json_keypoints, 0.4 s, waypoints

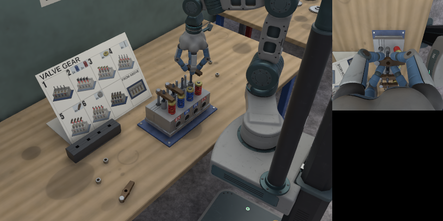R 405 -97 211, 0 0 -100, -60 80 0, 30, tips 0 -24 157, 24 0 157, 0 25 157, -24 0 158. Base. Camera -172 883 996, 43 -61 -67, -82 -58 -1
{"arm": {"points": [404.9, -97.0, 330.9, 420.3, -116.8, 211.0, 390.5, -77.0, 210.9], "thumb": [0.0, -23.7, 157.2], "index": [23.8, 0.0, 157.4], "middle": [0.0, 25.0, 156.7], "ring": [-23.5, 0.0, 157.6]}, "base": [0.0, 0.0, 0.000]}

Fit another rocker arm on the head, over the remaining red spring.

{"arm": {"points": [405.8, -96.5, 328.8, 416.8, -110.3, 208.9, 395.6, -82.4, 208.8], "thumb": [0.0, -18.6, 155.2], "index": [14.9, -1.0, 154.1], "middle": [0.0, 18.4, 154.0], "ring": [-13.5, -1.0, 153.6]}, "base": [0.1, 0.0, 0.000]}
